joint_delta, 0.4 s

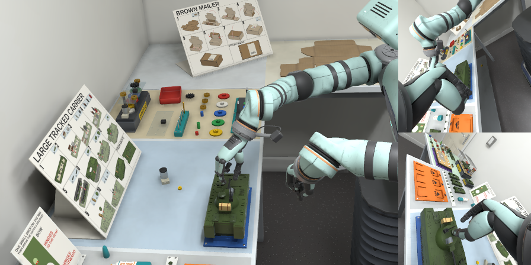R joints 106 2 -51 59 77 -89 62, 564 229 160, 4 4 -100, 78 62 5, 11, tips 13 23 105, 13 56 106, 5 37 62. L joints 71 128 -52 122 164 -67 -31, 392 348 202, 0 0 -100, -52 85 0, 0, tips 17 -37 68, 15 -38 104, 5 -37 63. Torso joints 146. Base. Camera 422 1237 919, 17 -84 -52, -98 -15 -9

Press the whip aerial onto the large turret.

R430635513740567398574540t500471499i500528499m500500500 Lt500500500i500499501m500500500 B500500500
